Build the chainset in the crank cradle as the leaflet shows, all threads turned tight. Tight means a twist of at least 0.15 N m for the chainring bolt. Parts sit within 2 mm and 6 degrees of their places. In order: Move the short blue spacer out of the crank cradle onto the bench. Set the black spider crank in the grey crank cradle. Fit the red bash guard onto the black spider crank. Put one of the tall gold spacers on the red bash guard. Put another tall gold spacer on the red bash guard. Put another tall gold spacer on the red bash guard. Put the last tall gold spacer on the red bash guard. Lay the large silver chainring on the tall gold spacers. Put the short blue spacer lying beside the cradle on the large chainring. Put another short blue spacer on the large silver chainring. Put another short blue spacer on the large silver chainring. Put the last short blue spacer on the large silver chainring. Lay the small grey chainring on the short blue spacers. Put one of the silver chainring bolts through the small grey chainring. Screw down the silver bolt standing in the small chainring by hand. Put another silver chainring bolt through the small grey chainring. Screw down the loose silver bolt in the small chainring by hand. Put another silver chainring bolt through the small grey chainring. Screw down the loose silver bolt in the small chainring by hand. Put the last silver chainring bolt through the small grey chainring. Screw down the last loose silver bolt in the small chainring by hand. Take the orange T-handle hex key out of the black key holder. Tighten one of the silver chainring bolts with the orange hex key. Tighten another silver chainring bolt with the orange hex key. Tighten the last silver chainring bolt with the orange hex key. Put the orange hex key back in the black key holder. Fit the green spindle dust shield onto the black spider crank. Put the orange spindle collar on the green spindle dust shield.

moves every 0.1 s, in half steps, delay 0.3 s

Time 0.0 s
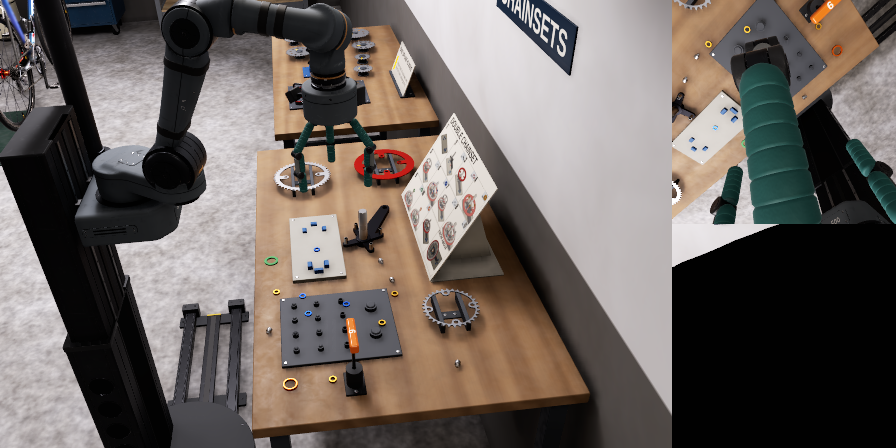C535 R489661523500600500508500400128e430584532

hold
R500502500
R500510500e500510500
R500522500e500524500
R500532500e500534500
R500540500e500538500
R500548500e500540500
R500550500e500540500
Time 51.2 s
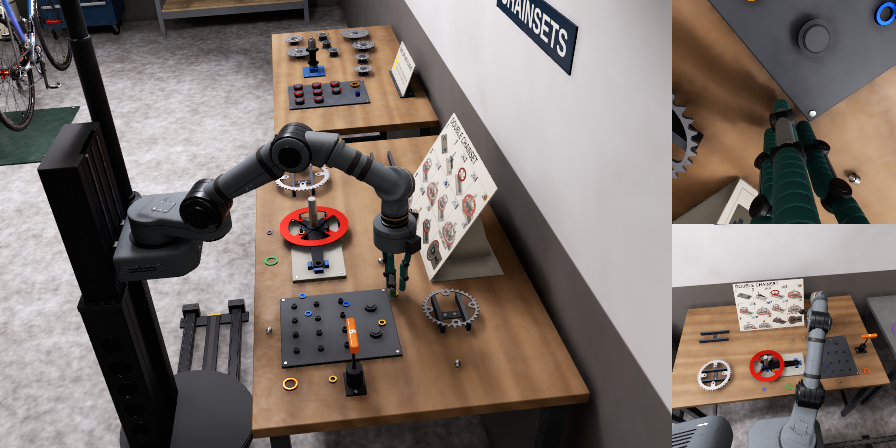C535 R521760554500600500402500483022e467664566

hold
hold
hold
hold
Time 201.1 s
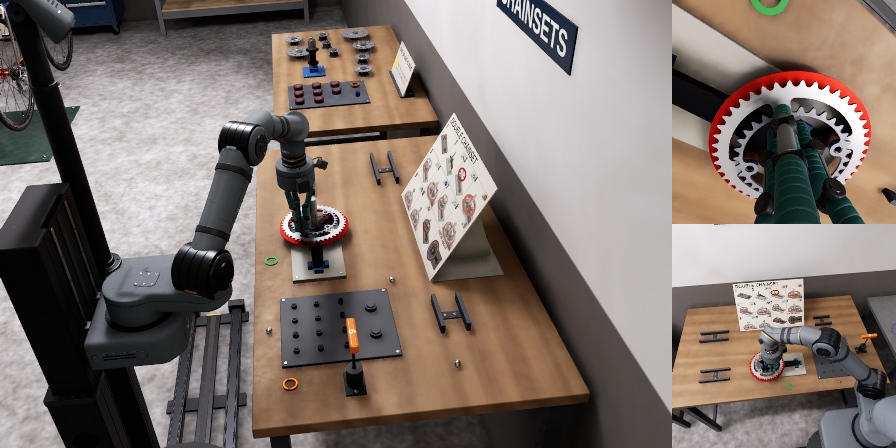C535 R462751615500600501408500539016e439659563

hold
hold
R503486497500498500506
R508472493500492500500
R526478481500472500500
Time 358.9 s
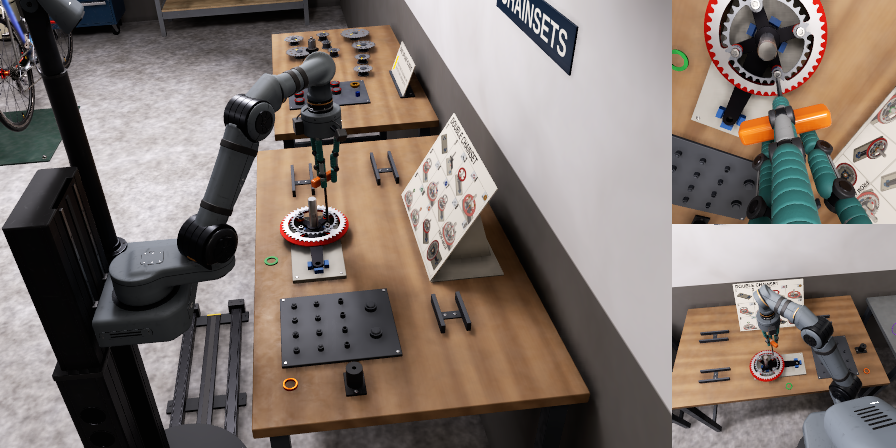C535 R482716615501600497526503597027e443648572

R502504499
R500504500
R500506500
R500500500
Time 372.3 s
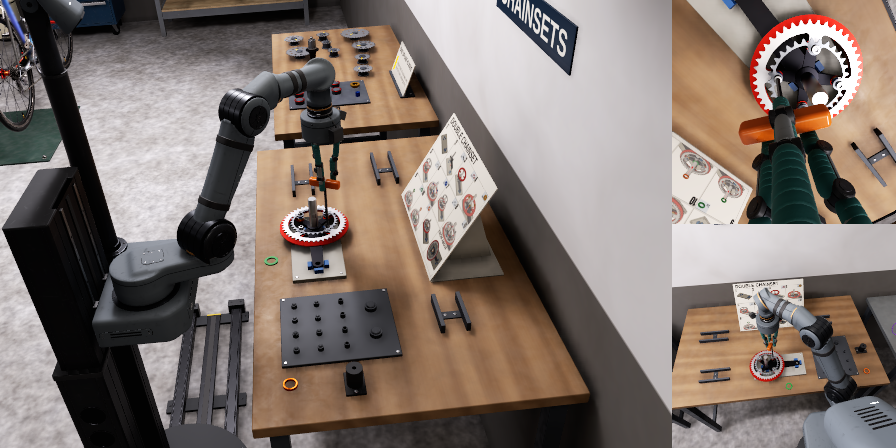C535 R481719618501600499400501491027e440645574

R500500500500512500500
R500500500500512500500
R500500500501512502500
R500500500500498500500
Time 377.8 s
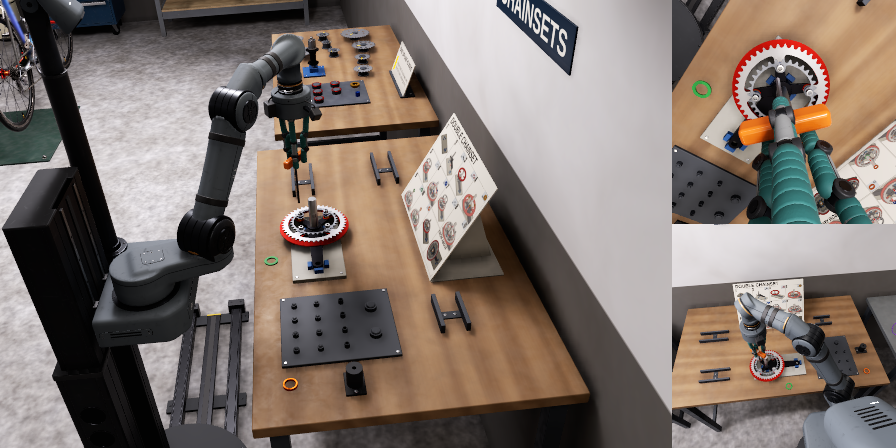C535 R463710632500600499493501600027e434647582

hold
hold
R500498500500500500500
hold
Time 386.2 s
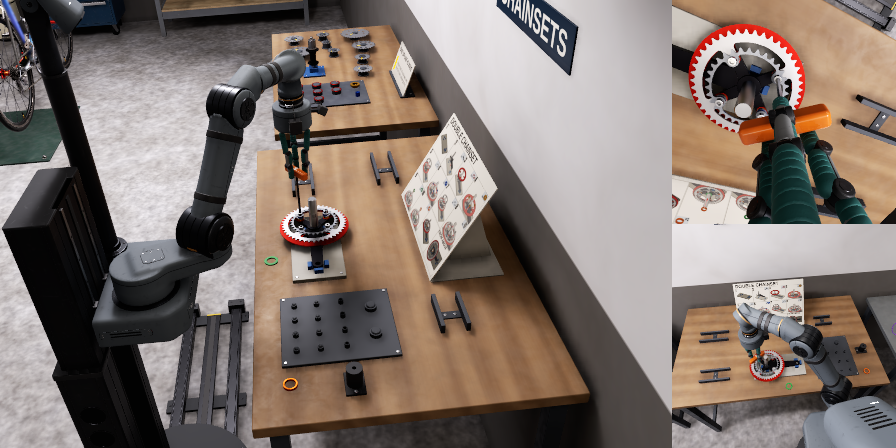C535 R462719634500600500410500543027e432645583

R502498499503514500500
R502498499503516500500
R500498500500516500500
R500500500500516500500
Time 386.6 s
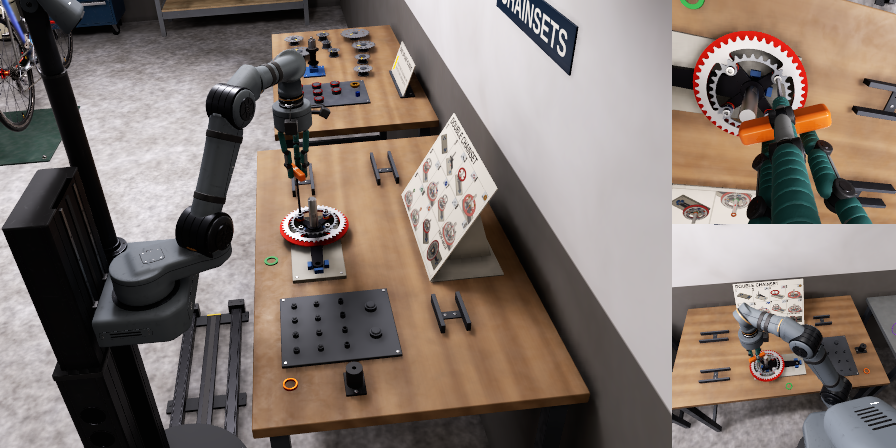C535 R462719634500600499416500554027e432645583

R500500500500516500500
R502498499503516500500
R502498499503516500500
R500498500500514500500
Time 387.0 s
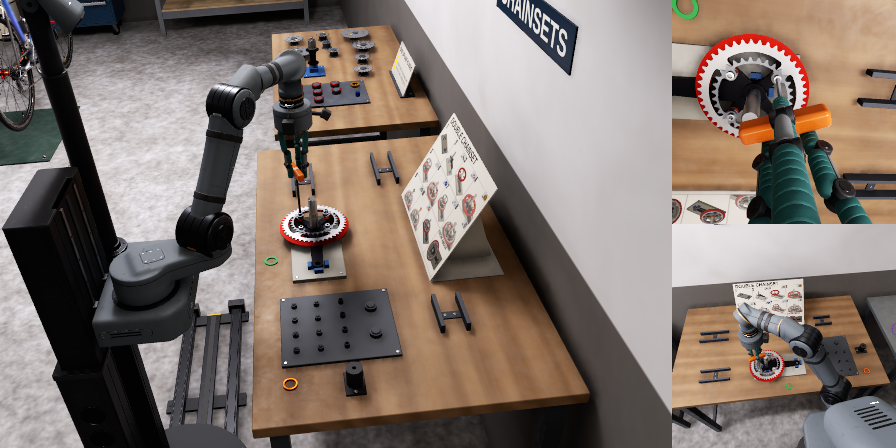C535 R462719634500600499423501563027e432645584

R500498500500514500500
hold
hold
hold
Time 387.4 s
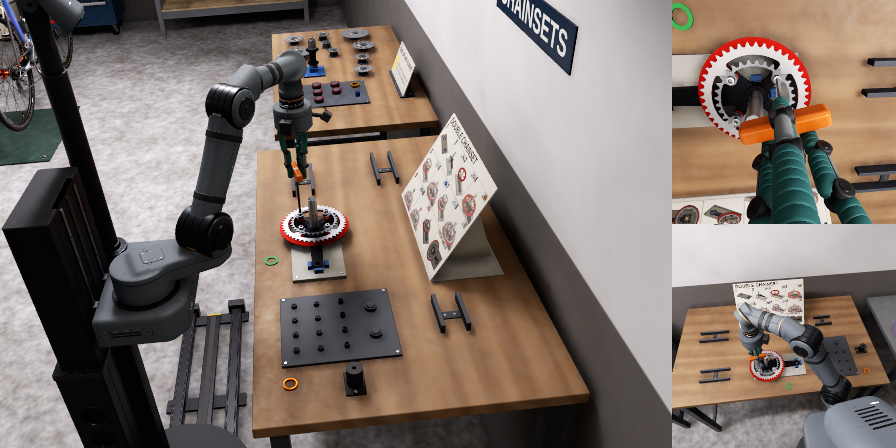C535 R462719634500600499428501570027e432645584

R500498500500492500500
R500498500502484499500
R500496500502488499500
R500492500500494500500
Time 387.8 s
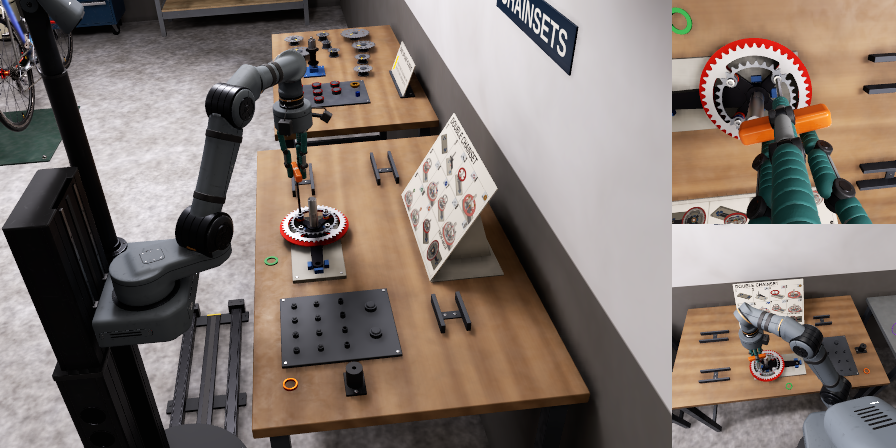C535 R463719634500600499429500571027e432645583

R500490503
R498492501
R500494500
hold
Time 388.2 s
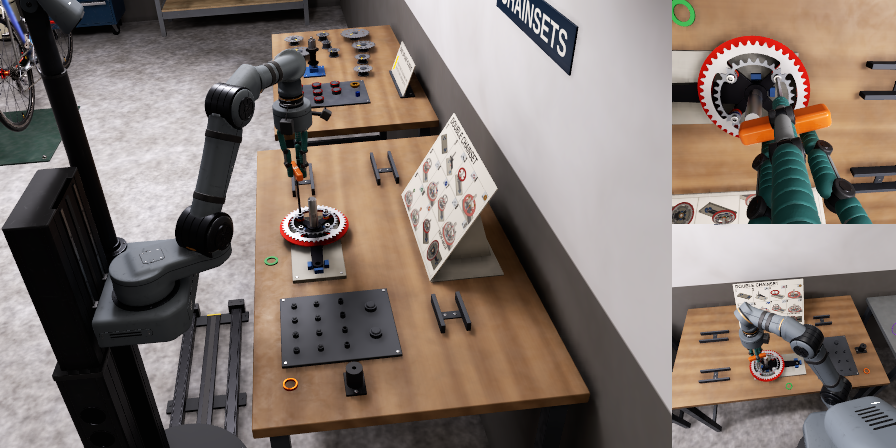C535 R463717634500600500424500565027e432645583

hold
hold
R500494500500492500500
R502490499500480500500
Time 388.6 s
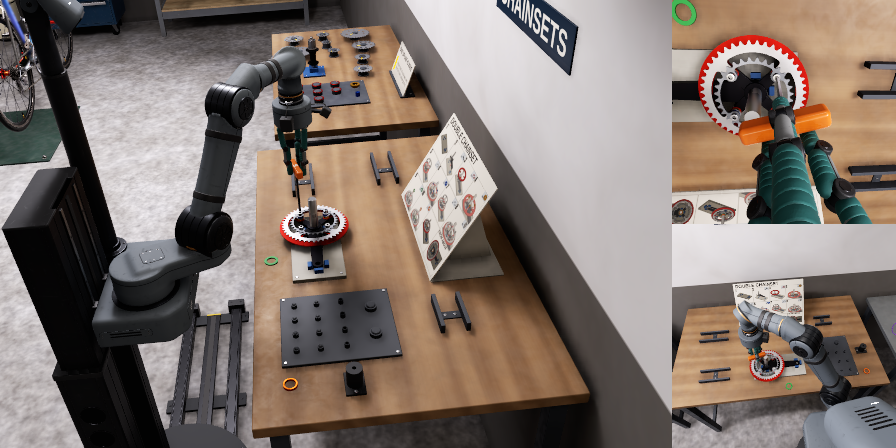C535 R463717634500600500424500565027e432645584

R504492499500462500500
R507496499500444500500
R510498499500432500500
R510498499500428500500
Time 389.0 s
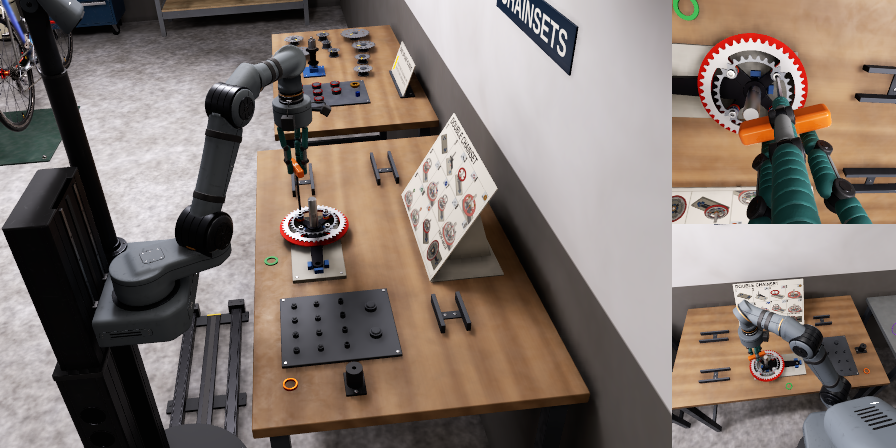C535 R463715634500600500415500552027e432645584

R510498499500426500500
R510498499500424500500
R510498502500424500500
R510498499500422500500
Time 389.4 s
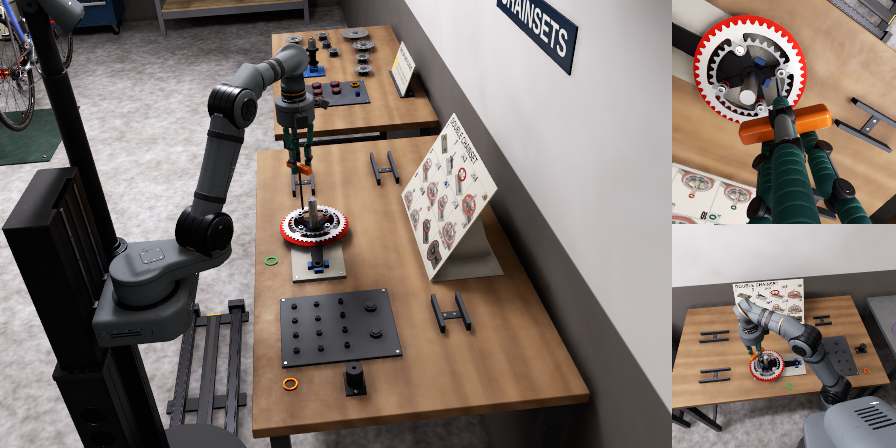C535 R465715634500600500400500501027e434646584

R510500499502422499500
R508498501502424499500
R508498501500424500500
R510498499500424500500
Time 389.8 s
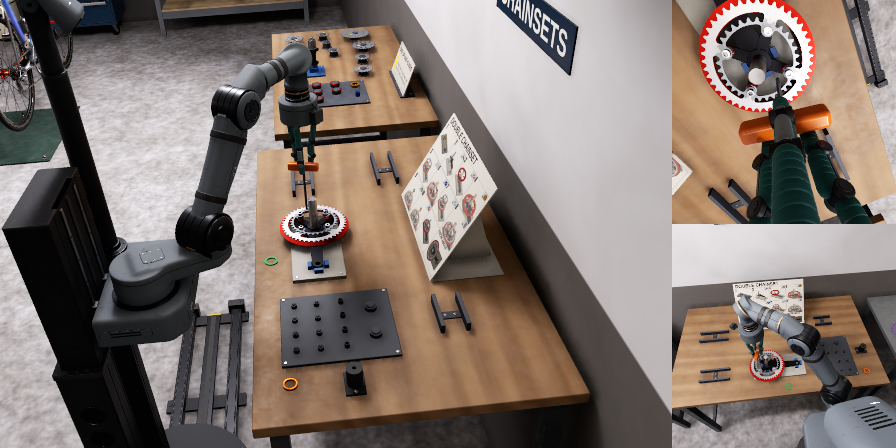C535 R467714634500600499413500451027e435647585

R510498499500424500500
R511498498500424500500
R510498499500424500500
R510500499500424500500
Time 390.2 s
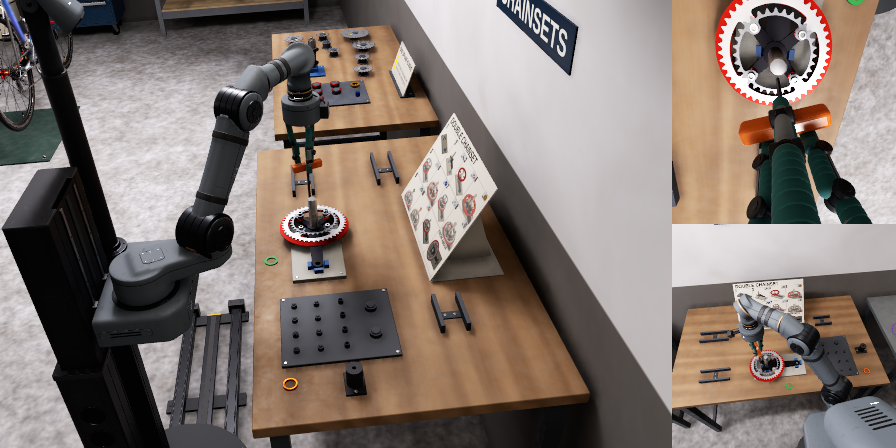C535 R469714634500600500454500411027e436648585

R510498499500424500500
R510498499500424500500
R510500499500422500500
R511498501500422500500
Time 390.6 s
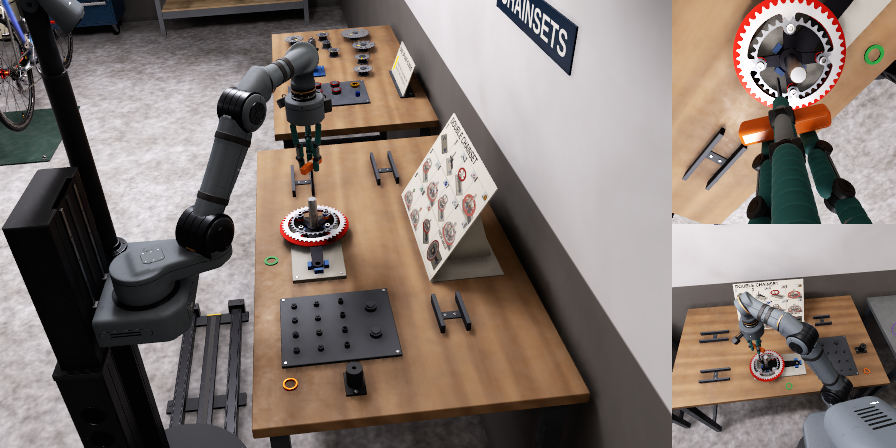C535 R472714634500600500518500402027e438649586

R510498499500424500500
R508498501500424500500
R510498499500424500500
R510500499500424500500
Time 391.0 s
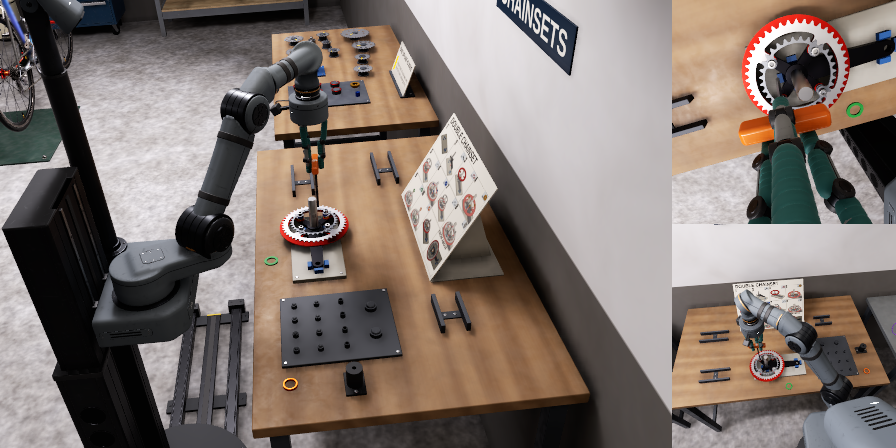C535 R474713634500600500564500423027e440651587

R508500501500424500500
R508498501502424499500
R510498499502424499500
R510498499500422500500
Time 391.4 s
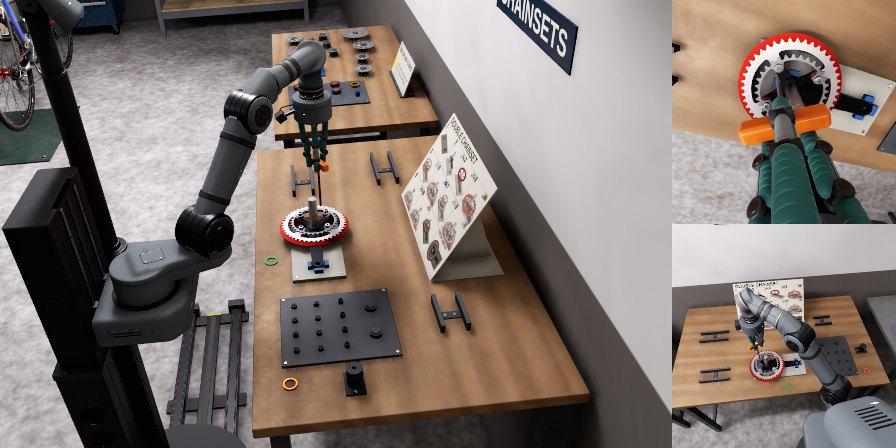C535 R476713634499600499598500478027e441652588

R511498501500422500500
R511498501500426500500
R507498499500432500500
R506500500502440499500
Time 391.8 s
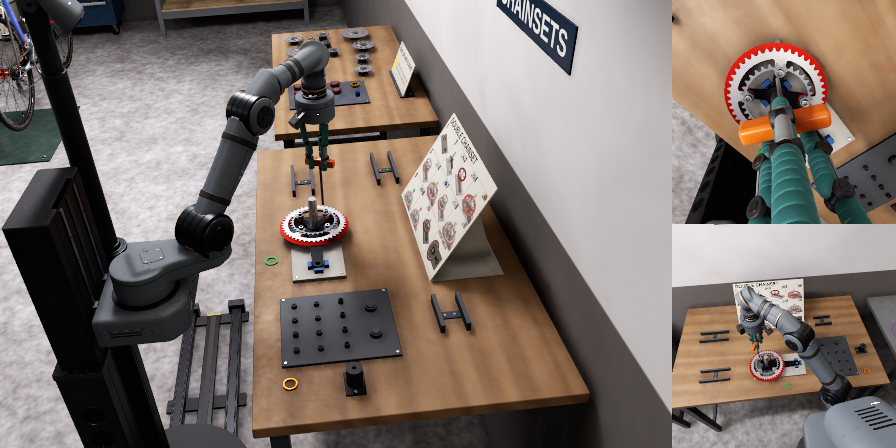C535 R478713634500600500593500536027e442653589

R506502500500456500500
R504504499500474500500
R503504500500488500500
hold
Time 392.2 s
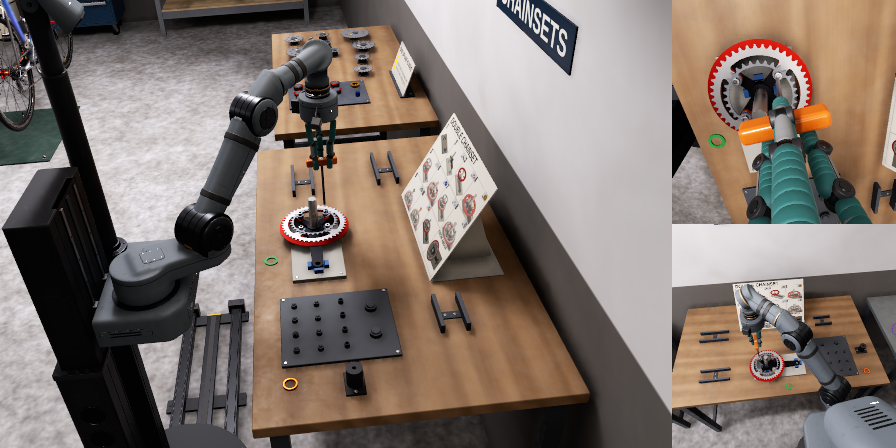C535 R480713634500600500571500571027e444654590

hold
hold
R500502500
R499506498
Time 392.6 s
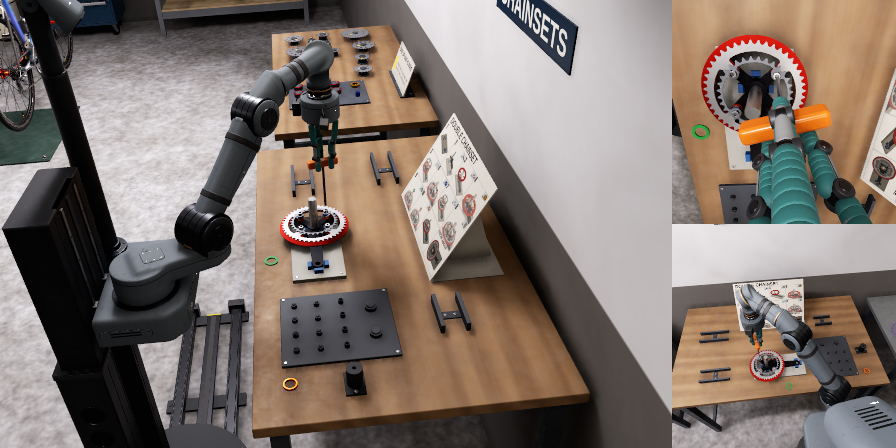C535 R480713634499600500565501576027e444654590

R499508498500498500500
R499510498
R502510499
R500508500
R500506500
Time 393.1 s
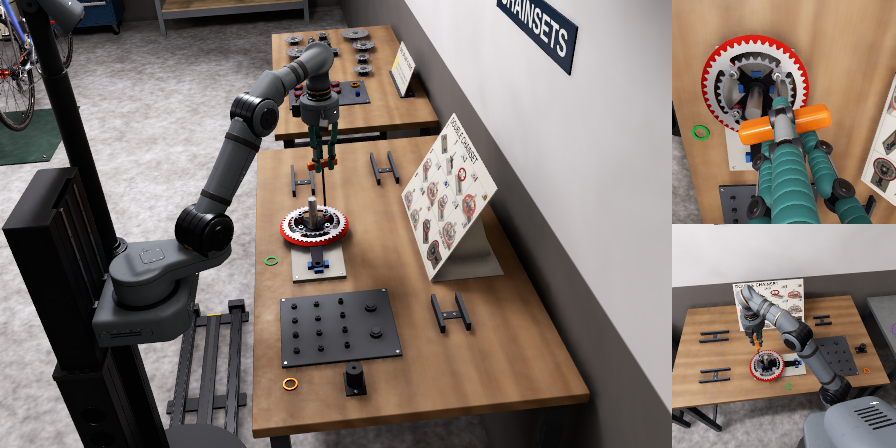C535 R480715633499600500564501577027e444654589

R500504500
R500504500
R500506500
hold
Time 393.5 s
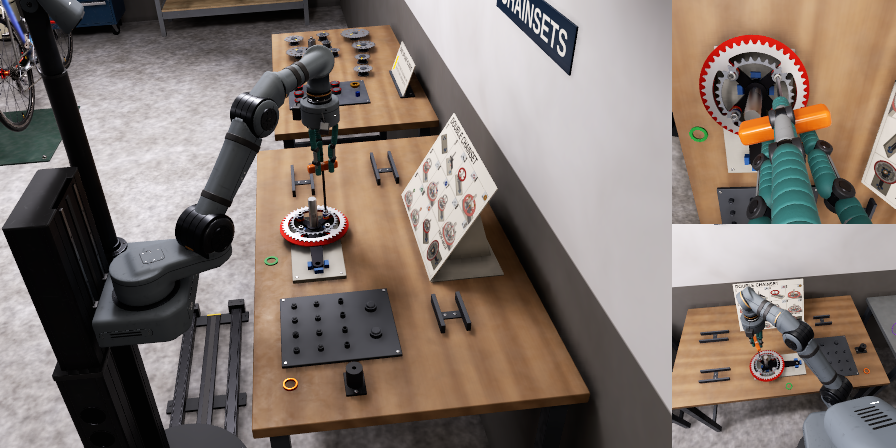C535 R480717633499600500564501577027e444654589

R499504498
R499504498
R500504500
R500504500
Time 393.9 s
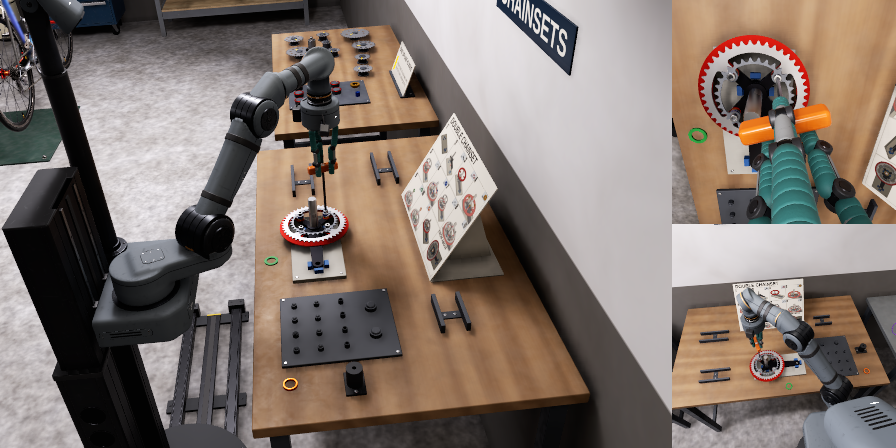C535 R480718633499600500564501577027e444654588

R500506500
hold
R500500500
hold
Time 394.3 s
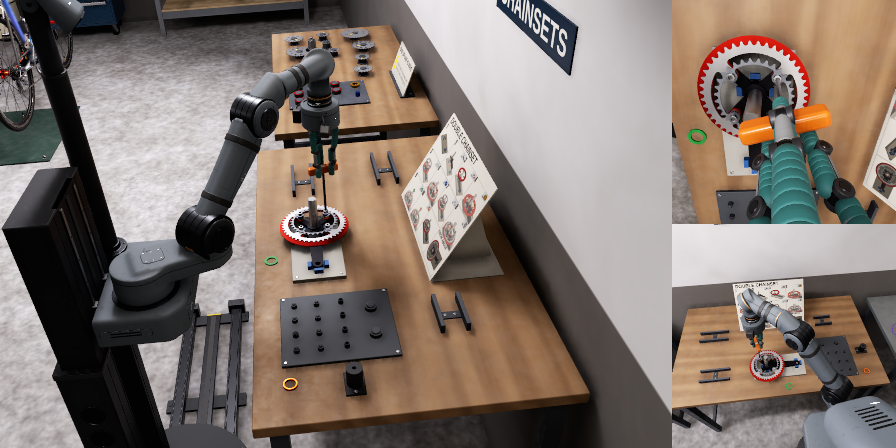C535 R480719633499600500564500577027e444654588

hold
hold
hold
hold
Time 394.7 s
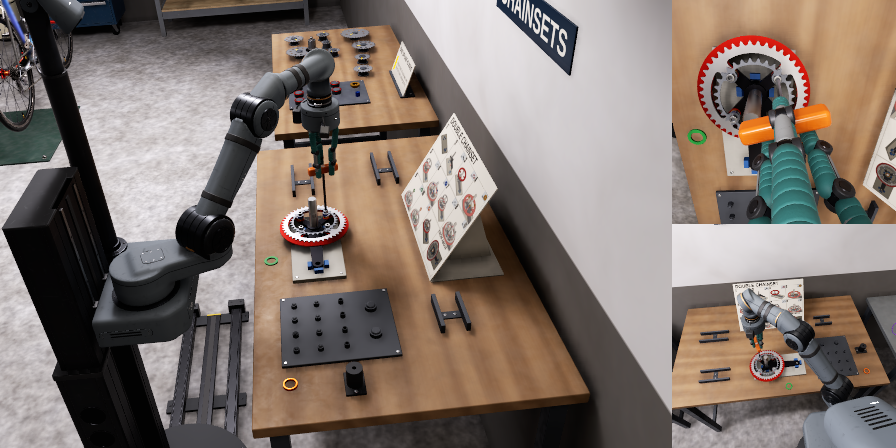C535 R480719633499600500564501577027e444654588

R497500500500540500500
R496500498500580500500
R494500500500592500500
R496500501498592501500
R496500501498592501500
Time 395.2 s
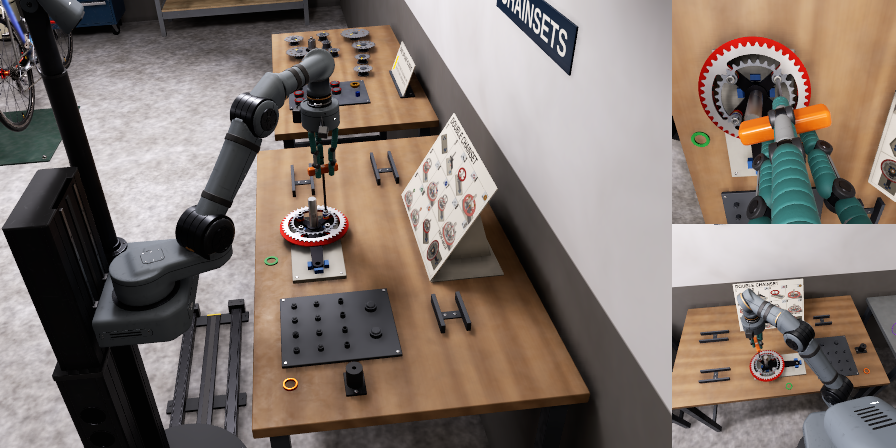C535 R480719633500600500579500561027e443653587

R496500501500592500500
R496500501501592502500
R497500503501594502500
R497500503498594501500
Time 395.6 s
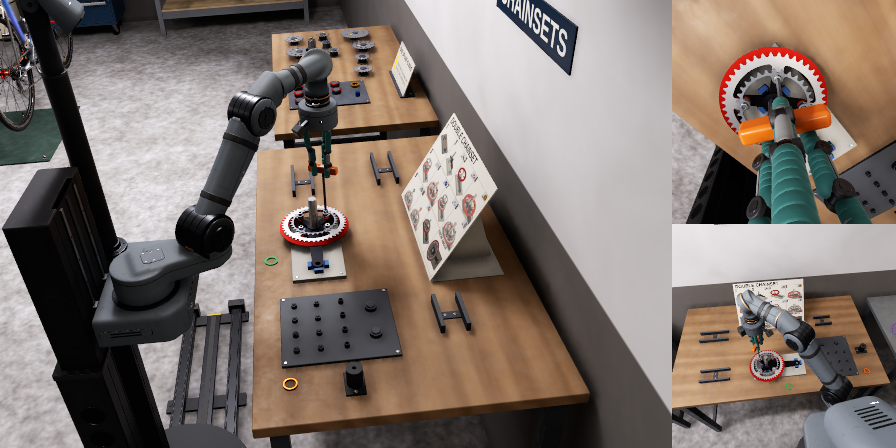C535 R479719634500600500599500487027e442652587

R497500505498592501500
R498500504500592500500
R498500504501594502500
R500500503501594502500e503504500
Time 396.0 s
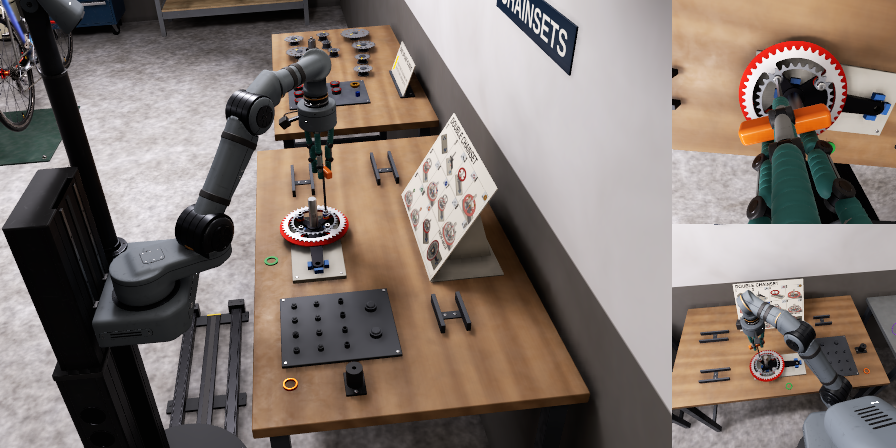C535 R478719634500600500573500432027e441652588

R501500504500590503500
R500500503500572500500
R500500503500554500500
R500500503500542500500
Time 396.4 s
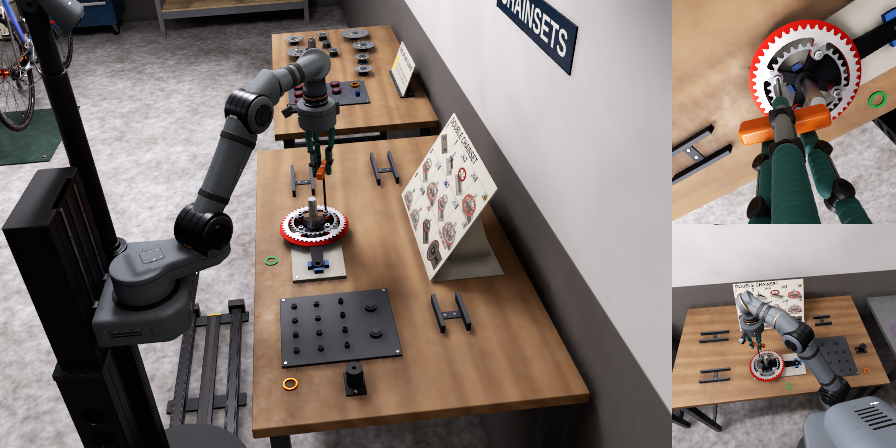C535 R478719635500600500511500401027e441652589

R501500502501534502500
R500500500501532502500
R500500500501532502500
R501500502501532502500
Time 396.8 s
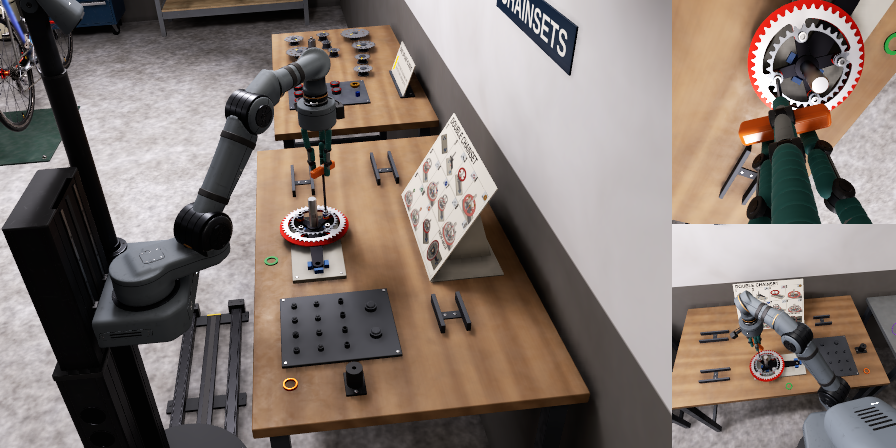C535 R478719636501600500471500404027e441652590

R501500502501532502500
R500500500500496500500
hold
R500500500501492502500
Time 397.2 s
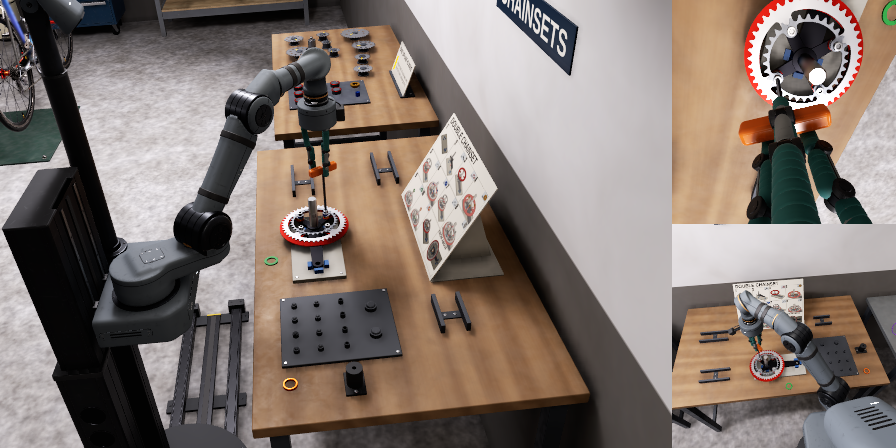C535 R479719636501600500450500413027e441652590

hold
hold
hold
R500496500
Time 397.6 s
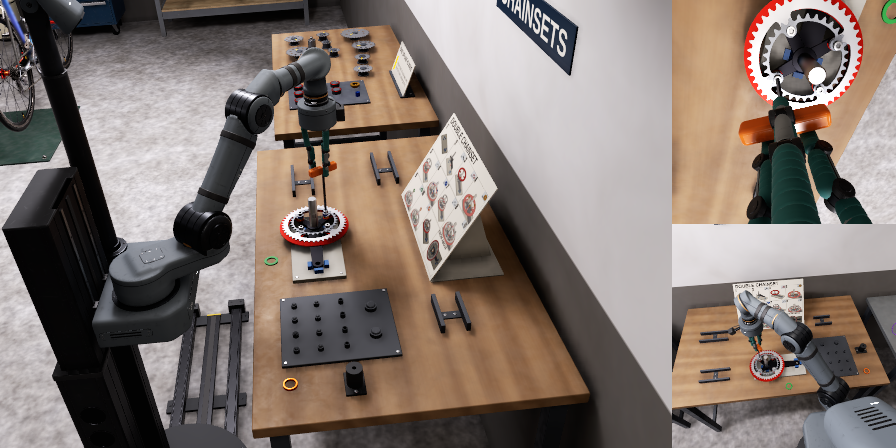C535 R479719636500600500454500411027e441652590

R500490500
R500488500
R498490501
R500494500
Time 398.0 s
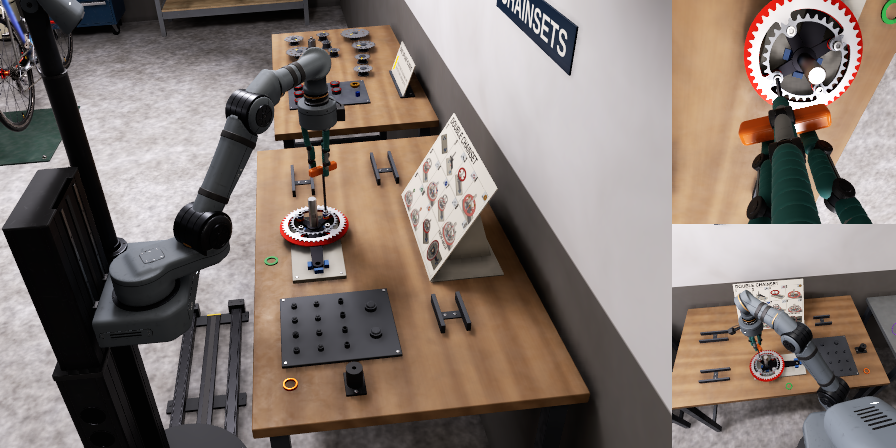C535 R479717636500600500455500411027e441652590

R500498500499500498500
hold
hold
R497494500500492500500
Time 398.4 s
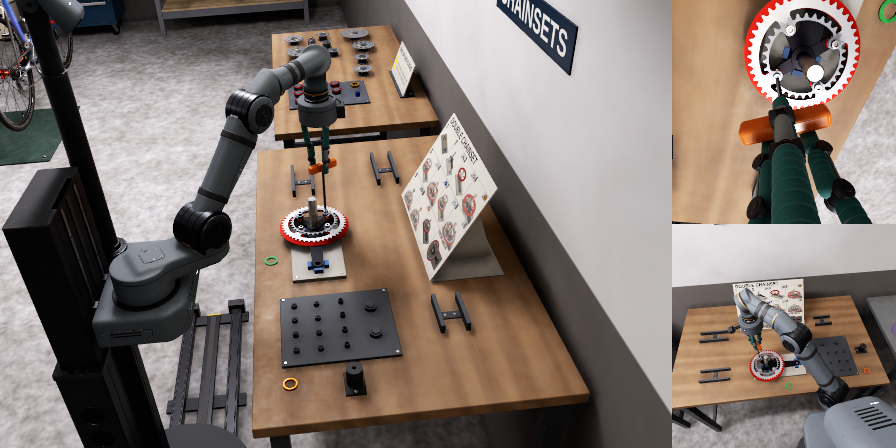C535 R479716636500600500454500411027e441653591

R493488498500480500500
R487490498500460500500
R482496494500444500500
R479498494500432500500
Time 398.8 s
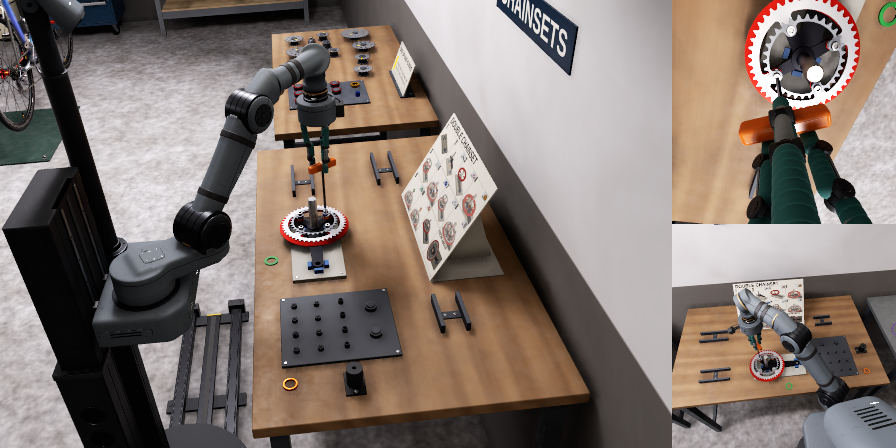C535 R478715636501600500461500408027e440652591

R476498494500426500500
R475498495500424500500
R475500495498424501500
R476498494498424501500
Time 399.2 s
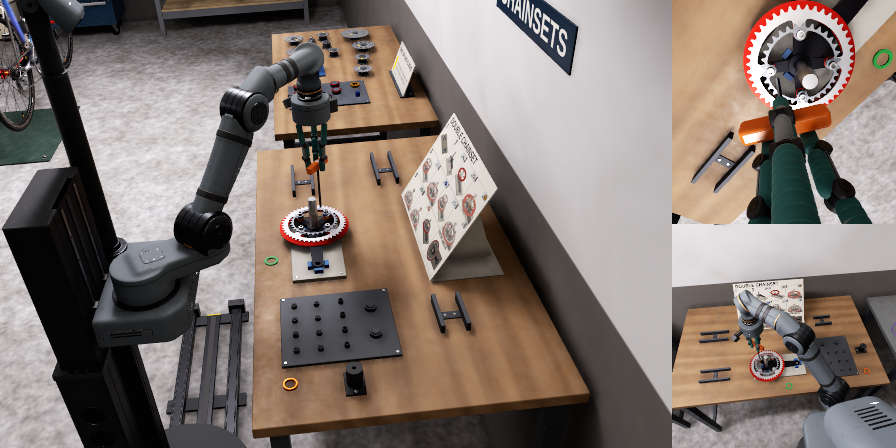C535 R474715635501600500510500400027e438649588

R475498495500424500500
R476498497500424500500
R478498495500424500500
R480498496500424500500
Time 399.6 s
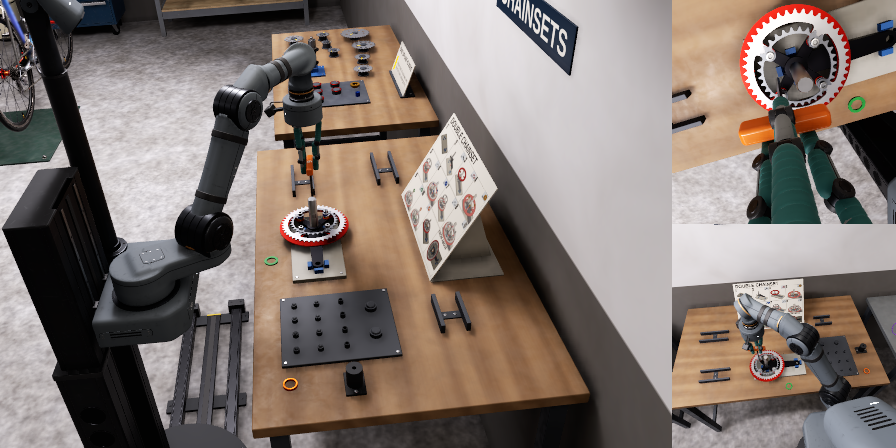C535 R468714634500600500563500423027e435647585

R482498494500424500500
R480498489498424501500
R479498481498424501500
R486498480500424500500
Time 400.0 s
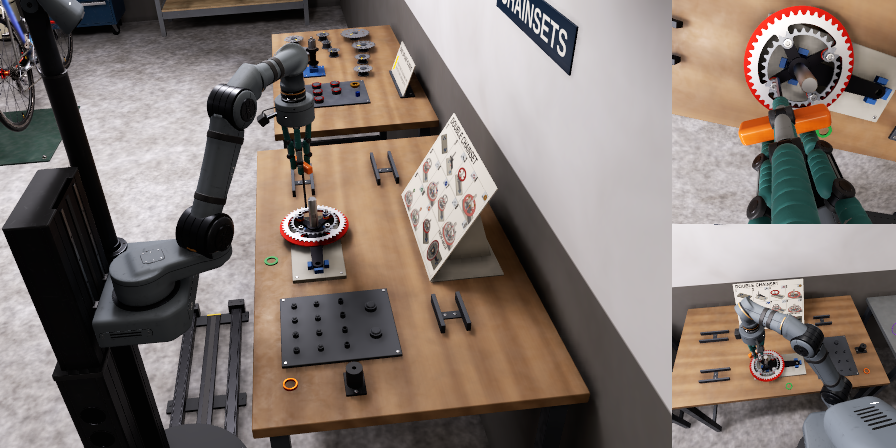C535 R463714632500600500597500478027e432645582

R497498481500424500500
R504498480498424501500
R506500479498424501500
R506498476500422500500
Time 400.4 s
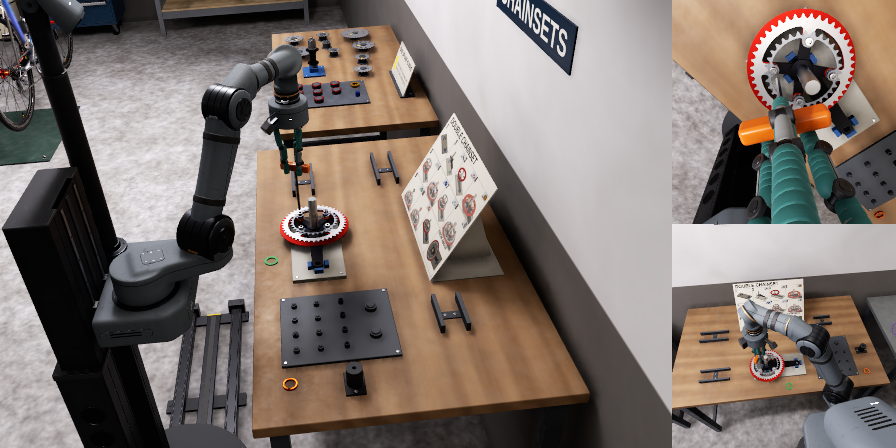C535 R461713628500600500594500535027e431643577

R505498475500422500500
R503498473500424500500
R505498475500424500500
R505498475500424500500
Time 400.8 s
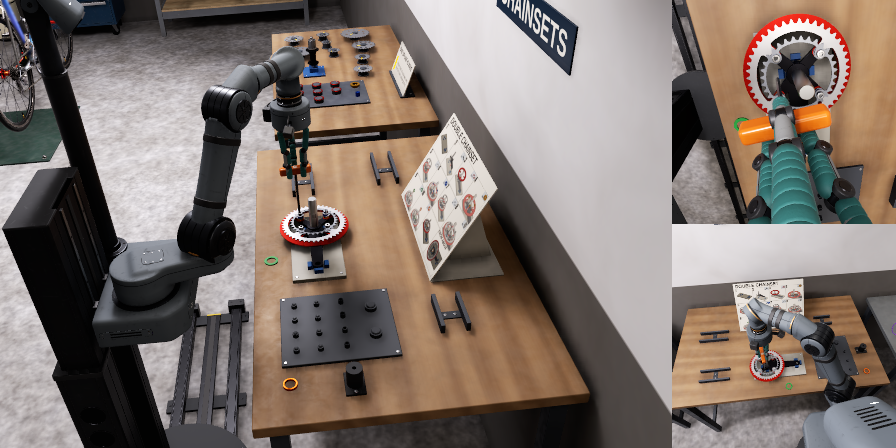C535 R462713624500600500564500577027e431642573

R506498474500424500500
R506498476500430500500
R504500480500440500500
R502502487500456500500
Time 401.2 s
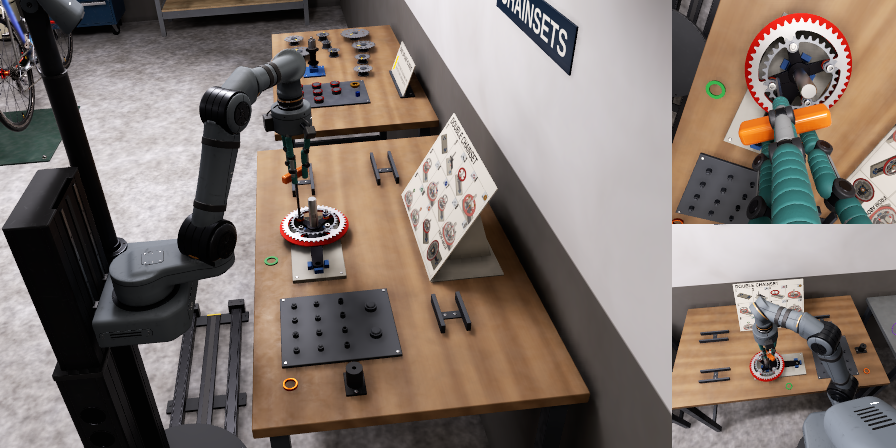C535 R463713617500600500504500600027e432641568

R501504492500474500500
R500502497500488500500
hold
R500500500
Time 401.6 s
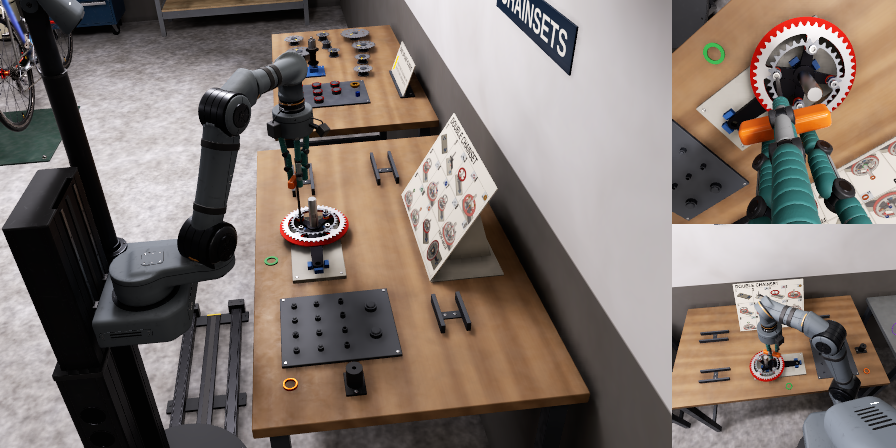C535 R464713615500600500477500597027e432641565

hold
hold
R500504500
R498508501
R498510501
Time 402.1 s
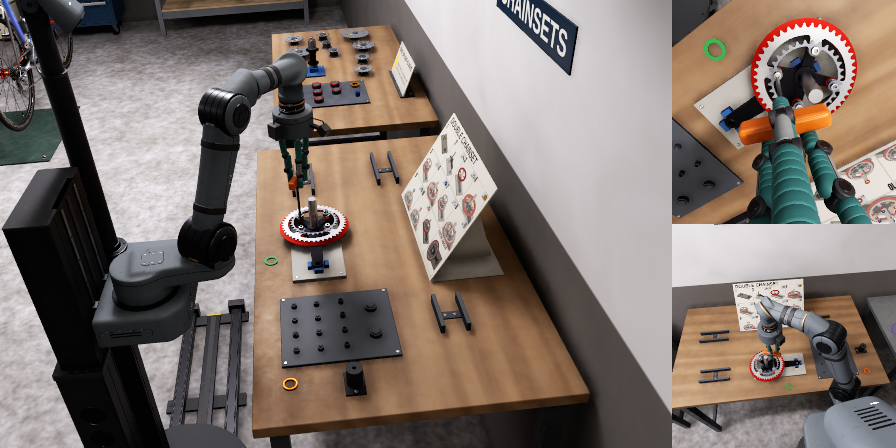C535 R464713615500600500475500597027e432641565

R500510500
R500508500
R500506500
R499504498
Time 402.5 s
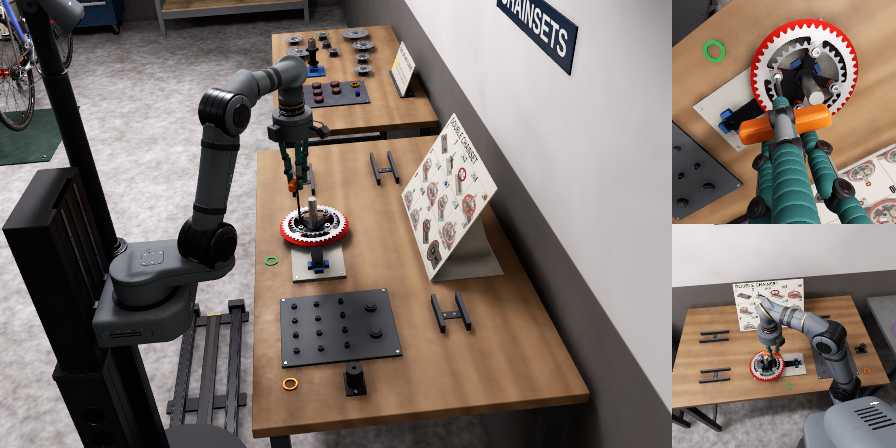C535 R464716615500600499475500597027e432641565

R499504498
R498504501
R500504503
R500504500
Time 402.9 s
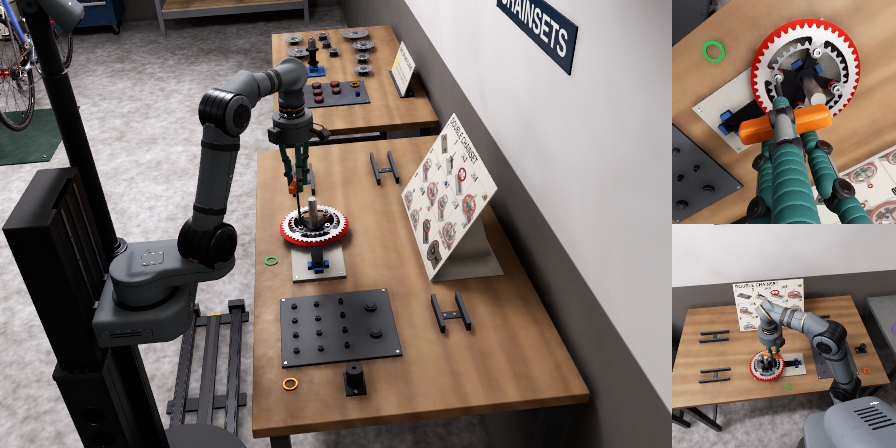C535 R463717615500600500475500597027e432641565

R500504500
R499506498
R500506500
R500504500
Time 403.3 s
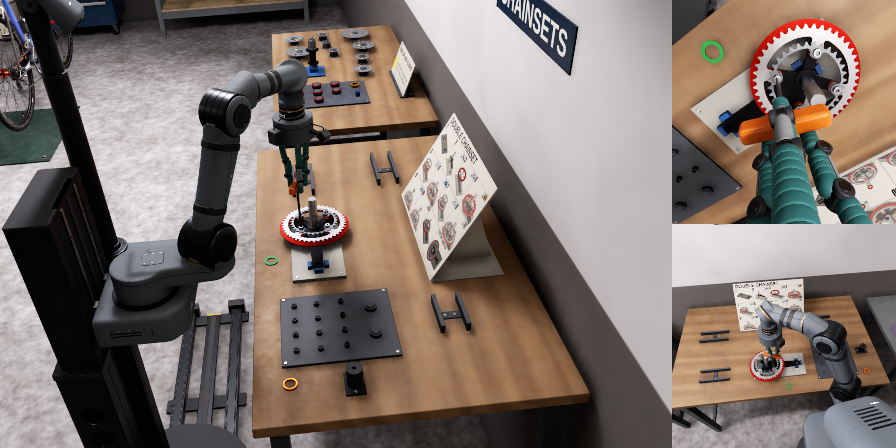C535 R464718615500600500475500597027e432641565

R500500500
hold
hold
hold
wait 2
